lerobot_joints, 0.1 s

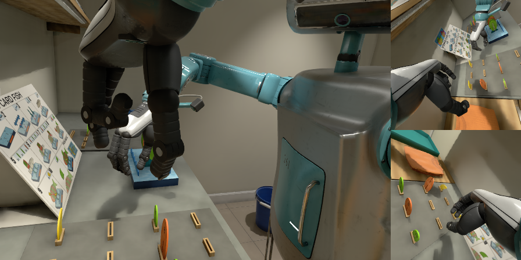R joints 112 33 -96 113 73 -54 42, 501 -17 166, 4 3 -100, 68 73 5, 22, tips 15 28 124, 23 66 125, 7 65 125. L joints -28 110 69 115 113 -71 6, 451 266 316, 0 0 -100, -77 64 0, 44, tips 15 -6 121, 15 -87 122, 6 -44 74. Torso joints 225. Base. Camera 406 472 399, -6 -96 -28, -99 3 9
{"right_j1.pos": 112.3, "right_j2.pos": 32.6, "right_j3.pos": -96.1, "right_j4.pos": 113.2, "right_j5.pos": 72.7, "right_j6.pos": -54.3, "right_j7.pos": 41.9, "right_grip.pos": 23, "right_thumb_x.pos": 14.7, "right_thumb_y.pos": 28.1, "right_thumb_z.pos": 123.9, "right_index_x.pos": 23.3, "right_index_y.pos": 65.8, "right_index_z.pos": 124.9, "right_middle_x.pos": 6.5, "right_middle_y.pos": 65.3, "right_middle_z.pos": 125.2, "left_j1.pos": -27.9, "left_j2.pos": 109.7, "left_j3.pos": 69.3, "left_j4.pos": 115.1, "left_j5.pos": 113.0, "left_j6.pos": -70.6, "left_j7.pos": 6.2, "left_grip.pos": 46, "left_thumb_x.pos": 14.9, "left_thumb_y.pos": -6.2, "left_thumb_z.pos": 120.7, "left_index_x.pos": 15.4, "left_index_y.pos": -87.4, "left_index_z.pos": 122.1, "left_middle_x.pos": 6.3, "left_middle_y.pos": -43.6, "left_middle_z.pos": 74.1, "t1.pos": 225.1, "forward.pos": 0.0, "left.pos": 0.0, "turn_left.pos": 0.0}

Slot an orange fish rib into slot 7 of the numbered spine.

{"right_j1.pos": 113.0, "right_j2.pos": 21.3, "right_j3.pos": -96.8, "right_j4.pos": 110.3, "right_j5.pos": 64.5, "right_j6.pos": -60.2, "right_j7.pos": 60.5, "right_grip.pos": 24, "right_thumb_x.pos": 14.8, "right_thumb_y.pos": 27.8, "right_thumb_z.pos": 124.0, "right_index_x.pos": 23.3, "right_index_y.pos": 65.8, "right_index_z.pos": 124.9, "right_middle_x.pos": 6.5, "right_middle_y.pos": 65.4, "right_middle_z.pos": 125.1, "left_j1.pos": -27.6, "left_j2.pos": 109.7, "left_j3.pos": 69.4, "left_j4.pos": 115.0, "left_j5.pos": 113.1, "left_j6.pos": -70.8, "left_j7.pos": 6.2, "left_grip.pos": 46, "left_thumb_x.pos": 14.8, "left_thumb_y.pos": -6.6, "left_thumb_z.pos": 120.8, "left_index_x.pos": 15.4, "left_index_y.pos": -87.3, "left_index_z.pos": 122.1, "left_middle_x.pos": 6.4, "left_middle_y.pos": -43.6, "left_middle_z.pos": 73.4, "t1.pos": 223.7, "forward.pos": 0.0, "left.pos": 0.0, "turn_left.pos": 0.0}
